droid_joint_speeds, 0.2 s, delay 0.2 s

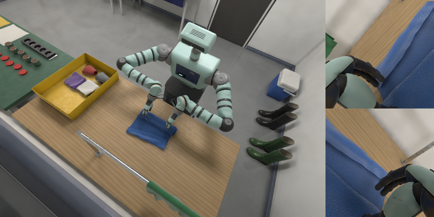R joints 85 56 -75 130 75 -107 130, 477 -101 878, 7 0 -100, 100 -1 7, 43, tips 13 12 104, 18 68 105, 3 68 105. L joints 83 51 -72 130 77 -113 132, 468 79 878, 6 0 -100, -100 1 -6, 45, tips 13 -11 104, 18 -68 105, 4 -69 105. Torso joints 178. Base. Camera 928 199 1832, -49 -20 -85, -53 84 10

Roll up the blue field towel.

[-0.15, -0.07, -0.07, -0.07, -0.23, 0.06, -0.01, 0.57, 0.000, -0.004, 0.000, 0.000, -0.012, 0.000, 0.001, -0.010, 0.000, -0.17, -0.04, -0.08, -0.03, -0.30, 0.09, -0.02, 0.53, 0.000, 0.000, 0.000, 0.000, -0.004, 0.000, 0.000, 0.000, 0.000, 0.000, 0.000, 0.000, 0.00]
